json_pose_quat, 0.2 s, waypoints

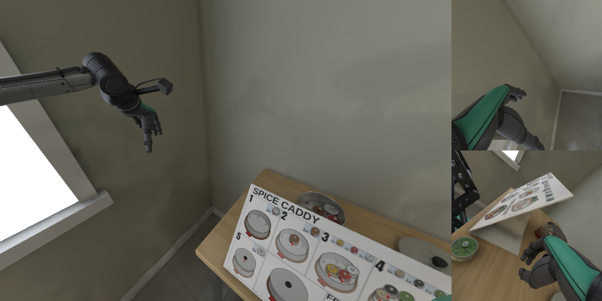R 97 -508 972, 4 3 -100, 80 60 5, 13, tips 15 33 124, 23 61 125, 7 60 125, -10 40 66, -21 39 60. L 553 150 1237, 0 0 -100, -100 0 0, 96, tips 15 12 123, 21 -106 124, 4 -106 125, -13 -107 122, -28 -104 102. Base. Camera 98 -13 1461, 84 -13 -53, -15 -99 0
{"right": {"position": [0.097, -0.508, 0.972], "rotation": [0.013, 0.447, 0.894, 0.023], "gripper": 0.013, "thumb": [0.015, 0.033, 0.124], "index": [0.023, 0.061, 0.125], "middle": [0.007, 0.060, 0.125], "ring": [-0.010, 0.040, 0.066], "little": [-0.021, 0.039, 0.060]}, "left": {"position": [0.553, 0.150, 1.237], "rotation": [0.001, 0.707, -0.707, 0.000], "gripper": 0.096, "thumb": [0.015, 0.012, 0.123], "index": [0.021, -0.106, 0.124], "middle": [0.004, -0.106, 0.125], "ring": [-0.013, -0.107, 0.122], "little": [-0.028, -0.104, 0.102]}, "base": [0.000, 0.000, 0.000]}

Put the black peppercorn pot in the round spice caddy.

{"right": {"position": [0.043, -0.506, 0.963], "rotation": [0.009, 0.488, 0.873, 0.021], "little": [-0.021, 0.040, 0.060]}, "left": {"position": [0.554, 0.150, 1.237]}}
